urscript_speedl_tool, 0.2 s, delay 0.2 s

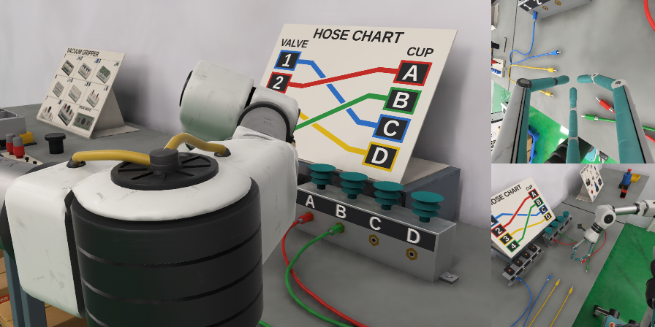R -92 322 805, -19 75 63, 23 66 -71, 18, tips 0 -15 199, 13 8 199, -14 8 199. Base. Camera 1230, 0 29 96, 100 -1 0

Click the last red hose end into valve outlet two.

speedl(in_tool([-0.016, 0.086, -0.004, 0.00, -0.02, -0.02]), a=5)
rq_move(228)
set_thumb([0.000, 0.000, 0.000])
set_index([0.000, 0.000, 0.000])
set_middle([0.000, 0.000, 0.000])
set_base([0.000, 0.000, 0.00])
